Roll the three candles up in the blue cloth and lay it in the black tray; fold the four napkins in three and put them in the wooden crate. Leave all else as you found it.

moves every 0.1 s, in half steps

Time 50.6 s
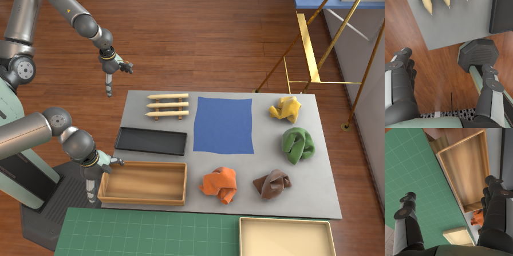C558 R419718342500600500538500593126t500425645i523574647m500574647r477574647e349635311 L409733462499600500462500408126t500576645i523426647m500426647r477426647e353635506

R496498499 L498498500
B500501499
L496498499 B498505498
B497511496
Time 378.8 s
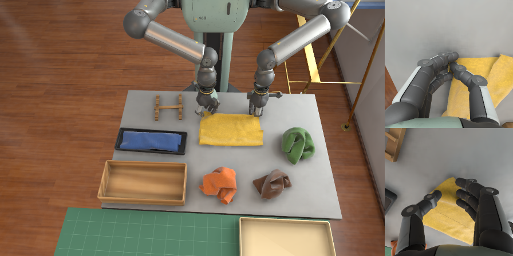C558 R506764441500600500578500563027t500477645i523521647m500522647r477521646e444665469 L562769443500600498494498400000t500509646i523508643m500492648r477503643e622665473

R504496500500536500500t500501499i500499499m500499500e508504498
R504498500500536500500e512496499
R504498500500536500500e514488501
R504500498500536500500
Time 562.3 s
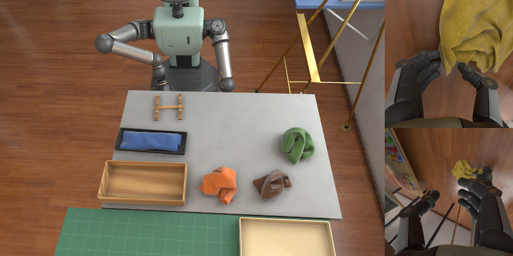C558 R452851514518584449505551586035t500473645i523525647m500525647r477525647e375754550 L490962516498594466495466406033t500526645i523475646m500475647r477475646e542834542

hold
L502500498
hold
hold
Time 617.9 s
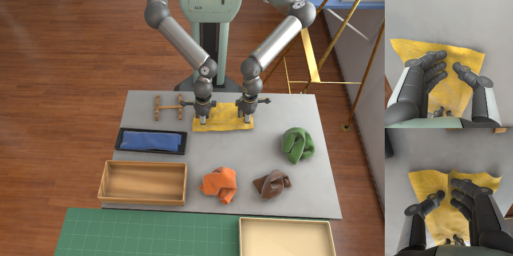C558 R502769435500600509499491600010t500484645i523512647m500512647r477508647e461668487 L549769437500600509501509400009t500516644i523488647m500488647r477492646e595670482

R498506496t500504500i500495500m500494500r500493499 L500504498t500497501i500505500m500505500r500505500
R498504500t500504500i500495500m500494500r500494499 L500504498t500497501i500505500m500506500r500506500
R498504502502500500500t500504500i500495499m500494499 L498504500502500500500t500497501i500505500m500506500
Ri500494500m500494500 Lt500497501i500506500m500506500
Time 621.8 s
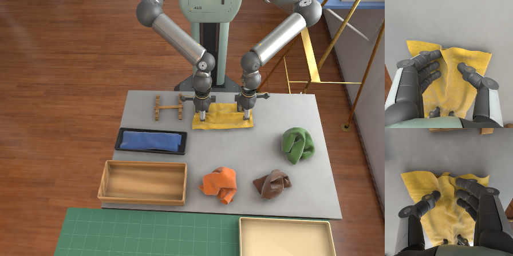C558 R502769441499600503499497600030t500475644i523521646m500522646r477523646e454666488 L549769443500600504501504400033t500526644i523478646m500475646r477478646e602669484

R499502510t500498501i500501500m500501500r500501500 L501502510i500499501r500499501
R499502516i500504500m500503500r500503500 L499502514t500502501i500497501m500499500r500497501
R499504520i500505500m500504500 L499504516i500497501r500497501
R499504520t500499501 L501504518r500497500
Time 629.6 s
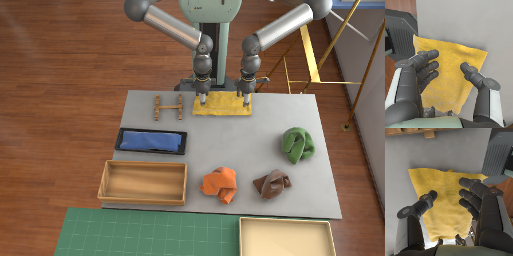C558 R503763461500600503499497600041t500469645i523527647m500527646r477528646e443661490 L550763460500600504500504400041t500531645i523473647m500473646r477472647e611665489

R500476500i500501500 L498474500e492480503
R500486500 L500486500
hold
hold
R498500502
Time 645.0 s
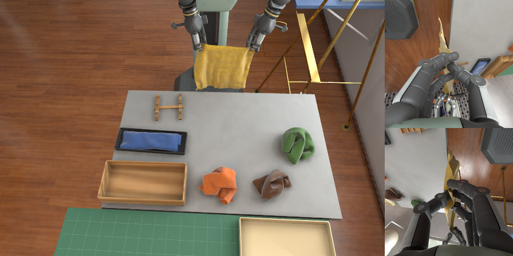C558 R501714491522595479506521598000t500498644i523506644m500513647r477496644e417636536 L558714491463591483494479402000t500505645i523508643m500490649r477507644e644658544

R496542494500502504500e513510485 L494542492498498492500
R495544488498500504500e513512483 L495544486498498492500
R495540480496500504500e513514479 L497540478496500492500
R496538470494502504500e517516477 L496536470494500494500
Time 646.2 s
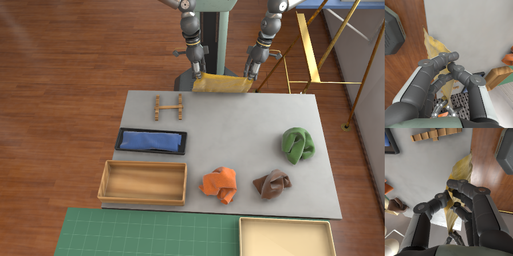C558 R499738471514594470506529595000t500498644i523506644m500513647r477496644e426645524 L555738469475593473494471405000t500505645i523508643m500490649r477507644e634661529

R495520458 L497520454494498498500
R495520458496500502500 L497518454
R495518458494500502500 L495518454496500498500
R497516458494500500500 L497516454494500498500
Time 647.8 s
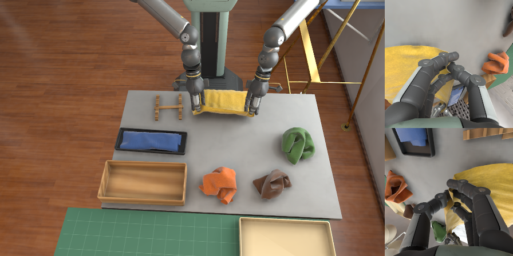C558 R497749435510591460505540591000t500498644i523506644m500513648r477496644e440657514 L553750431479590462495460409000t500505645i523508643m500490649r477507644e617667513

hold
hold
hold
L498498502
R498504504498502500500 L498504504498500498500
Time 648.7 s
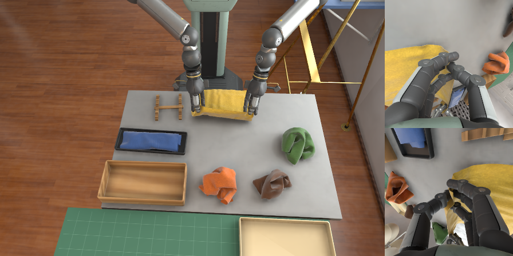C558 R497752436509589456506544590000t500498644i523506644m500513648r477496644e439658514 L553752433481588458495456410000t500505645i523508643m500490649r477507644e619668514

R497522520488500503500 L498522528488498499500
R499520524488500503500 L500522532488500499500
R502518528488500501500 L500520534488500499500
R502516530488500501500 L500518534488500499500
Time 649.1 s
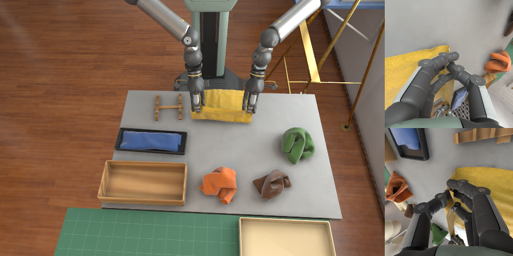C558 R497757439507585448506552586000t500498644i523506644m500513648r477496644e437660514 L552757439482585450494448414000t500505644i523508643m500490650r477507644e623671516

R500518532488502501500 L500518534488500499500
R500518532488502501500 L502518534490498499500
R500518532488500503500e506502498 L500518534490498501500
R500516530490500503500e508502498 L500516530490500499500
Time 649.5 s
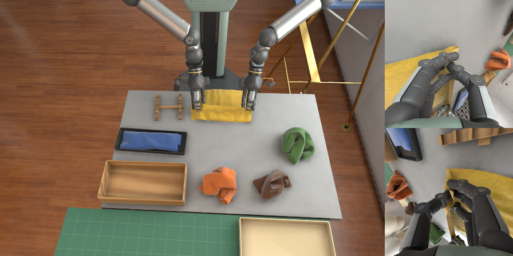C558 R497761446506580441506559580000t500498644i523506644m500513648r477496644e436660514 L553762446483580443495442419000t500505644i523508643m500490650r477507644e627674519

R502512528492500500500 L502514528490500499500e508506506
R499510524494502500500 L501510522492500500500
R499506518494500500500 L499506516494500500500
L499502510
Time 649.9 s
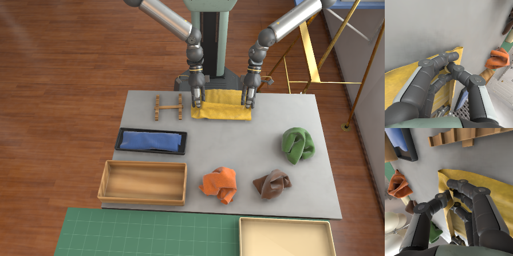C558 R498764451505576436505564577000t500498644i523506644m500513648r477496644e437661513 L553765451483576437495436423000t500505644i523508643m500490650r477507644e629676520

hold
hold
L500498502
R500498502
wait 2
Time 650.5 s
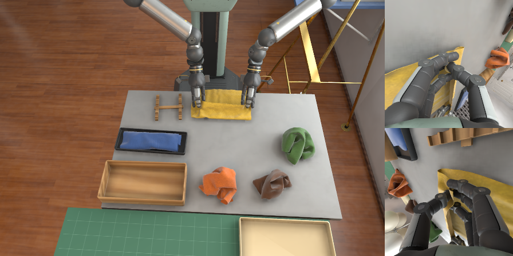C558 R498764451505576435505564576000t500498644i523506644m500513648r477496644e437661513 L553765451483576437495436423000t500505644i523508643m500490650r477507644e630676520

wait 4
Rt500510494m500488496r500500499 Lt500488493i500498500m500516493r500500499
R498496502t500502497i500503501m500492497r500506501 Lt500496497i500491502m500509495r500492501
Rt500494501i500503503m500494499r500511503 L498496502t500500499i500488503m500506496r500489502
Rt500488501i500506503m500499499r500515503 Lt500506500i500485503m500501497r500485503
R498496504500500502500t500491502i500502502m500496499r500509502 Lt500504501i500491502m500505497r500492502
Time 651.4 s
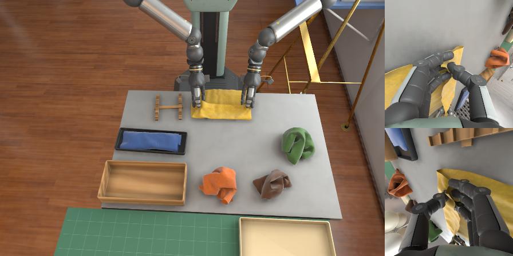C558 R498763451505576435505564576000t500493644i523509646m500511647r477505646e437661513 L553765451483576437495436424000t500506644i523497645m500490648r477497645e630676520

Rt500490501i500504501m500501499r500508501 L498496504t500507501i500492501m500501497r500493501
R500494508t500496500i500502500m500501499r500503500 L498494508500498500500
R499494516502502500500t500495500i500505500m500505500r500505500 L499492514502498500500t500509501i500494501m500495499r500494501
R499492520504502500500t500498500i500502500m500503500r500502500 L499490518504500500500t500503500i500497500m500496500r500497500
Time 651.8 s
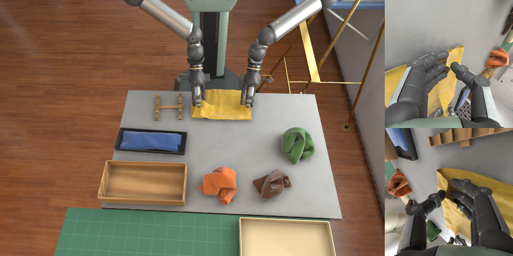C558 R498763453504577436505564577009t500485645i523512647m500512646r477512646e438660513 L553764453484576438496436423005t500513645i523490646m500491645r477490646e630675520

R499490520504500500500t500495500i500505500m500505500r500505500 L499490520t500504500i500495500m500494501r500494500
R499492518t500497500i500503500m500503500r500503500 L499492520502500500500i500497500r500497500
R499494514502500500500t500495500i500506500m500506500r500506500 L499494516502500500500t500505500i500494500m500494501r500494500
R501496510t500494500i500506500m500506500r500506500 L499494510502500500500t500507500i500492500m500493501r500493500
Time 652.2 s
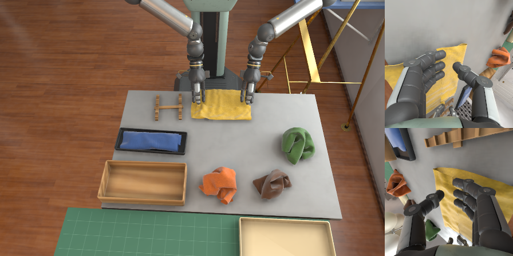C558 R498761456504578438505562578018t500481645i523517647m500517646r477517647e437659514 L553762457484578439495438422015t500517645i523485647m500485646r477485646e631674522

R500496506
Rt500497500 Li500496500m500496500r500496500
hold
hold
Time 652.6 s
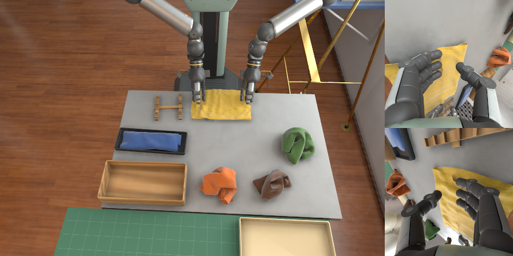C558 R498761457504578438505562578027t500477645i523522647m500521646r477521647e437659514 L553762457484578440496438422026t500523645i523479647m500479647r477479646e631674522

R498500502504500500500 L498500502504498498500
R498504504508502500500t500499500m500501500r500501500 L496502502508498496500t500501500i500499500m500499500r500499500
R500506504514502501500 L492504500512498493500
R500508506518502503500t500499500i500501500 L490506503516496493500t500501500i500499500m500499500r500499500
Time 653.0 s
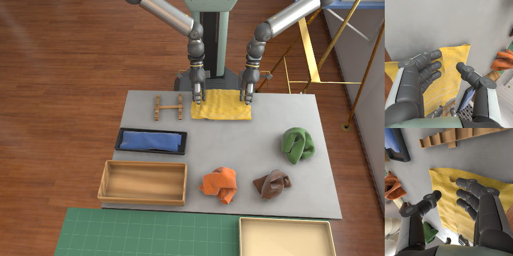C558 R498762457503583444505556583028t500476645i523522647m500522646r477522647e437659514 L553763457488582445495444417028t500524645i523478647m500478647r477478646e627673519

R500510506518502503500 L492506502519496491500t500501500r500499500
R500510508518502503500t500499500i500501500m500501500r500501500 L492508502519496491500t500501500i500499500m500499500r500499500
R500510506520502505500i500501500 L490508501517496491500r500499500
R500508506518502503500 L490508503517496491500
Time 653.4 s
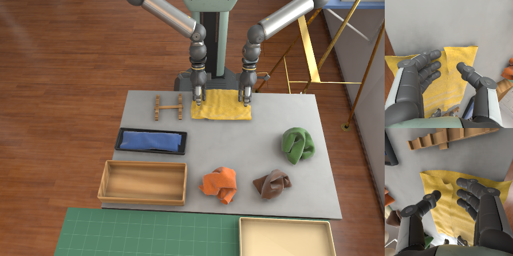C558 R499765459500590457505543590030t500476645i523523647m500523646r477523647e440660513 L551766457495590457494457410029t500524645i523477647m500477647r477477647e619671514

R500508506514502503500 L494504502516496493500
R498504504510502501500 L496502502510496495500
R500500504 L496500502504498498500
R500498502502500500500
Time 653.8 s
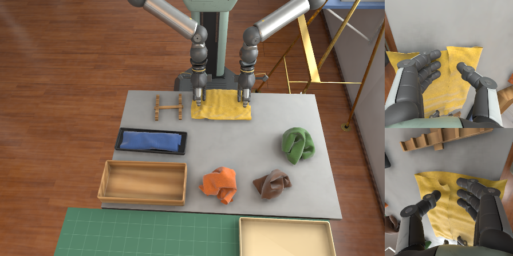C558 R498766459499593463506537593030t500475645i523523647m500523646r477523647e442661512 L550767457498593463495463407030t500524645i523477647m500477647r477477647e614670511

hold
hold
hold
R498500502 L500500502
R498502502 L500502502
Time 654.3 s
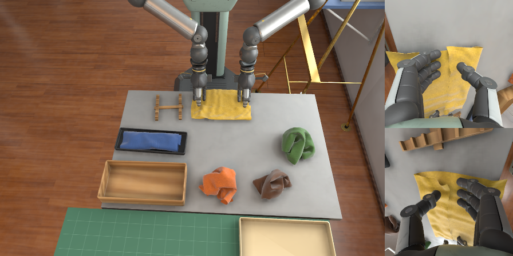C558 R499767459498593463506537593030t500475645i523523647m500523646r477523647e442661512 L551767457498593463494463407030t500524645i523477647m500477647r477477647e614670511

hold
R500502502 L498502502
R500502502
R498502502 L498502502
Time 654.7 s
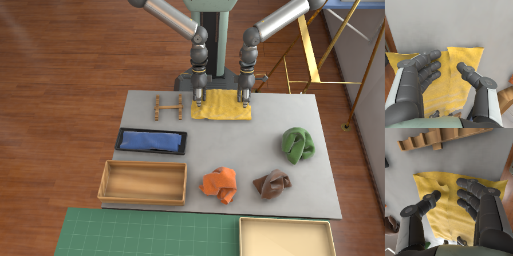C558 R499767459498593463506537593030t500475645i523523646m500523646r477523647e442661512 L550768457498593463495462407029t500524645i523477647m500477646r477478646e614670511

hold
L500500502
hold
Lm500499500r500498501
Ri500501500
R500500506 L500500506
R501500510 L501500510i500499500m500498501
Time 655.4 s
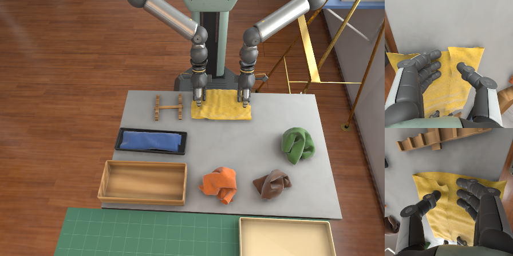C558 R499767460498593463506537593030t500475645i523522646m500523646r477522646e442661512 L551768458498593463495463407029t500524645i523477646m500477646r477478646e614671511

R499500512i500502501 L499502510r500497501
R499502510m500501501 L499500510
R499500510r500502501 L501500512
R501500510i500503501m500502501 L501502512r500496501
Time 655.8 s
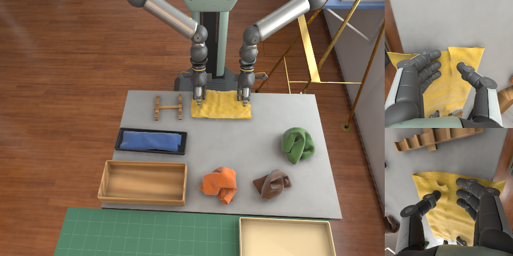C558 R499767462499593463506537593029t500475645i523522646m500522647r477522646e441661512 L551768460498593462494462407029t500524645i523477646m500478647r477478646e614670511

R501502510 L501502512
R501502512i500503501 L501502512
Ri500504501 Lm500497501
Rm500503501r500503501 Lr500495502
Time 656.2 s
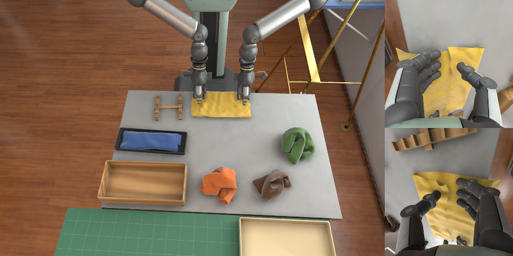C558 R499767463499593463506537593029t500475645i523522646m500522647r477522647e441661512 L551768461498593462495462407029t500524645i523477646m500478647r477478646e615670512

Lr500495502
Rr500503500 Lr500495501
Ri500504501 Lm500496501
R498502502m500504500r500503500 Lr500494501
Rt500499500i500505501r500503500 Lt500501500
R498498502r500503501 L502498504r500494501
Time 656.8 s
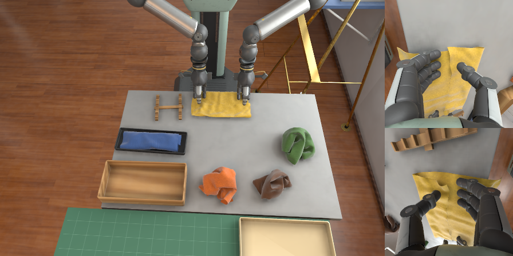C558 R499767463499593463506537593031t500475645i523523646m500524646r477524646e441661512 L551768461498593463495462407030t500525645i523477646m500477647r477477646e615670512

R496492502498500502500i500506501m500504501r500504501 L502492504m500496500
R496484502496502502500t500499500i500506501m500504501 L502484504t500501500i500499500m500495500r500494501
R498478506t500499500m500501500r500501500 L502476508496502500500m500499499r500497500
R497480520494500498500t500498500i500499500 L503476522494502500500t500502500i500498501r500501500
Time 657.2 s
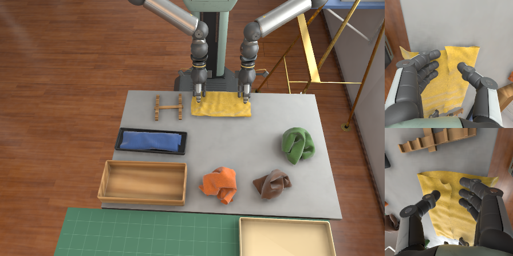C558 R499764464497592461506539592035t500474645i523529647m500527647r477527647e441659513 L551764462497592461494461408035t500526645i523476646m500473647r477471647e616669513

R496486536490498499500 L504484538490502503500i500498500r500503499
R495490548486498499500t500497500i500499499 L505492548488502503500t500503499i500497500m500499500r500501499
R497494552486498499500t500499500i500499499 L507496554488502505500t500501500i500499500m500500501r500501500
R497498554488498497500t500497500i500502500m500502500r500502500 L507496556488502505500t500503500i500497500m500498500r500498500
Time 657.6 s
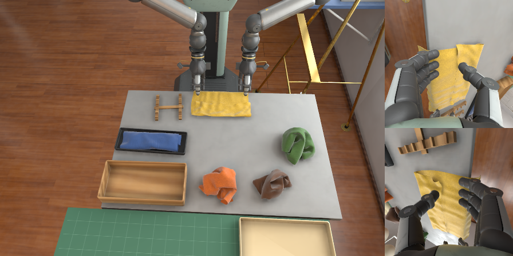C558 R498762474499588453505547588037t500472645i523527647m500526647r477527647e439657514 L553762473494588454494453412037t500528645i523474647m500473647r477473647e623669517

R497498552488498497500t500499500i500501500m500501500r500501500e504490502 L507496556488502503500t500501500i500499500m500499500r500499500e521500517
R497500550486498499500t500497500i500503500m500503500r500503500 L507502552486502503500t500503500i500497500m500497500r500497500e513504509
R499506546484498499500t500499500i500501500m500501500r500500499 L507506548484500503500t500501500i500499500m500499500r500499500
R500518534482500499500t500496500i500503500m500503500r500503500 L504518536482500503500t500504500i500497500m500497500r500497500
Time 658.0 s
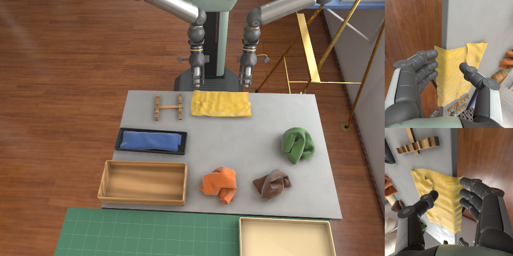C558 R498763484502582443505557582041t500470645i523529647m500529647r477528646e441655514 L555763483492582444495443418041t500530645i523471647m500471647r477471647e626670519

R497530524476502501500t500499500i500501500m500501500r500501500 L501530524478500501500t500501500i500499500m500499500r500499500
R499536512478500501500t500497500i500502500m500503500r500503500 L501536512478500501500t500503500i500497500m500497500r500498500
R502534502484498501500i500502500m500502500 L498534502482502501500i500498500m500498500r500498500
R500528494488500501500 L498530496488502501500
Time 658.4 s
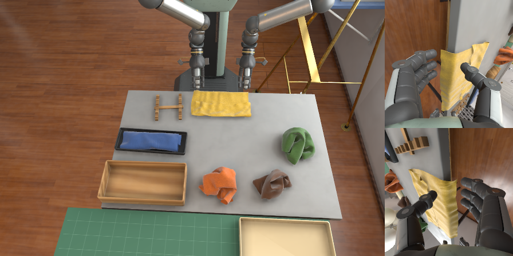C558 R498770486501574433504567574046t500468645i523531647m500531647r477531647e453662511 L555770484491574434495433426045t500532645i523469647m500469647r477469647e626679517

R498524492490500501500 L498526494492500500500
R498520494494500500500 L498518494494500500500
R498514496 L498512494496500500500
R496508498498500500500 L498506498
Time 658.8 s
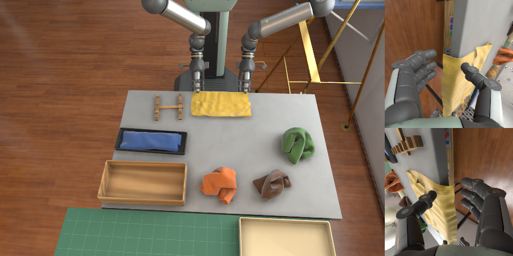C558 R498775484501571429504571571047t500467645i523531647m500531647r477531647e456667509 L555775482491571430496430429046t500533645i523469647m500469647r477468647e628684518

hold
hold
R500498502
Rt500499500m500501500r500501500 Lt500501500i500499500m500499500
Ri500501500 L498498500t500502500r500499500
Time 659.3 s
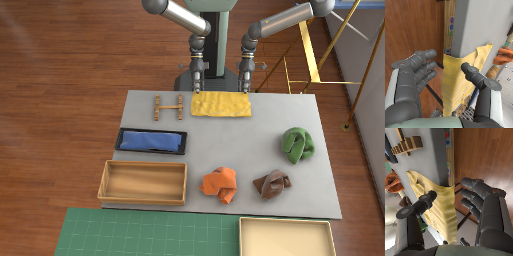C558 R498775483501570429504571570047t500467645i523532647m500532647r477532647e456668509 L555775482490571430495430429047t500533645i523468647m500468647r477468647e629684518

R498500500 L496498496t500501500
R496500496t500496500i500504500m500504500r500504500 L496500494t500504500i500496500m500496500r500496500
R496500494t500499500i500501500m500501500r500501500 L494500492498500498500t500501500i500499500m500499500r500499500
R495500490t500496500i500503500m500504500r500504500 L495500486t500504500i500496500m500496500r500496500
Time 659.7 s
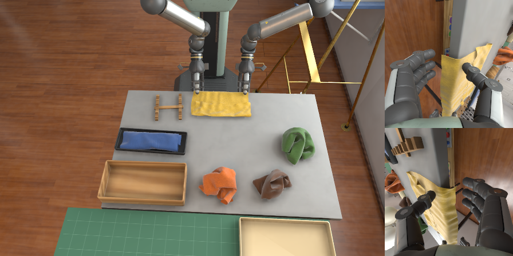C558 R497775482501570429504571570051t500465645i523534647m500534647r477534647e455668509 L554775480491571430495429430051t500535645i523466647m500466647r477466647e628685518

R497500484i500503500 L495498482
R497498480 L497498478e500494498
R497496478t500501500i500499500m500499500r500499500e468504502 L497496476t500499500i500501500m500501500r500501500e500492500
R497494484502500498500t500504500e470504502 L497492484t500496500i500502500r500502500e498492502
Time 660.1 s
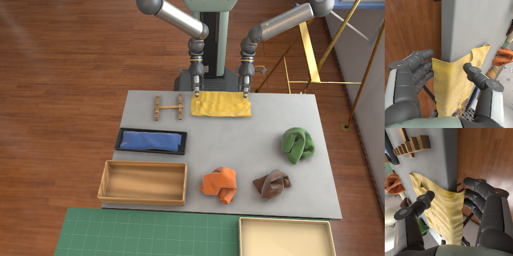C558 R497775477501571429504571570055t500463645i523535647m500536647r477536647e451668509 L554775475491571430495429429055t500537645i523464647m500464647r477464647e627684518

R498492496t500501500i500499500m500499500r500499500e482496503 L498490496t500499500i500501500m500501500r500501500
R500488504t500503500i500497500m500496500r500497500e494494502 L498488504500500500500t500497500i500504500m500503500r500503500
R500488508i500499500m500499500r500499500e498492502 L498486508i500501500m500501500r500501500
R498486508t500507499i500496500m500496500r500497500e498492502 L498486508502500500500t500493499i500503500m500503500r500504500
